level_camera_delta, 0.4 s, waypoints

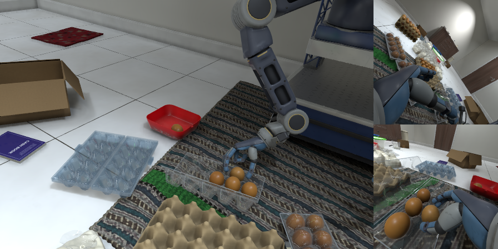R 185 542 647, -24 79 -56, -92 0 40, 50, tips 13 8 104, 20 70 105, 5 70 105, -8 35 50. L 463 367 511, -87 -13 47, 48 -18 86, 81, tips 13 10 103, 18 -89 104, 3 -89 105, -11 -90 102. Camera 592, 4 52 85, 100 -7 0

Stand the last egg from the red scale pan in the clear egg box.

R500497500500500500501t500500500i500501500m500501500r500499506 L500500500500500500500
